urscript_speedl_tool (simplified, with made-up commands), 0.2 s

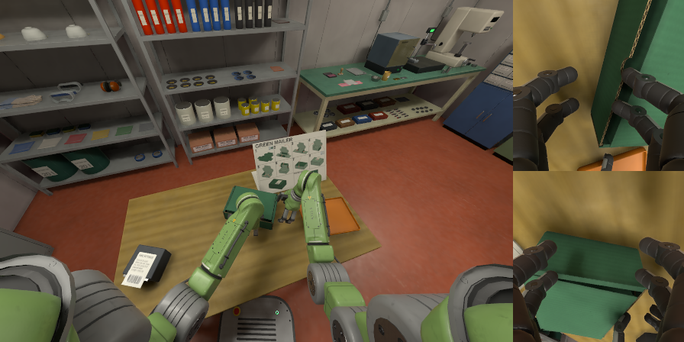R 126 738 395, -27 96 6, -1 6 -100, 82, tips 18 -49 147, 18 49 147, -18 48 147, -18 -54 147. L -18 737 331, 1 98 22, 3 -22 98, 43, tips 19 30 146, 18 -29 147, -18 -29 147, -18 23 144. Base. Camera 823, 0 75 66, 100 0 0

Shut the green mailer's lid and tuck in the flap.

right: speedl(in_tool([0.000, 0.000, 0.000, 0.00, 0.00, 0.00]), a=5)
right: rq_move(83)
right: set_thumb([0.000, -0.013, 0.000])
right: set_index([0.000, 0.016, 0.000])
right: set_middle([0.000, 0.014, 0.000])
right: set_ring([0.000, 0.000, 0.000])
left: speedl(in_tool([0.004, -0.010, -0.002, 0.00, 0.00, 0.00]), a=5)
left: rq_move(166)
left: set_thumb([-0.005, -0.005, 0.004])
left: set_index([0.000, 0.000, 0.000])
left: set_middle([0.000, 0.000, 0.000])
left: set_ring([0.000, 0.015, 0.000])
set_base([0.000, 0.000, 0.00])
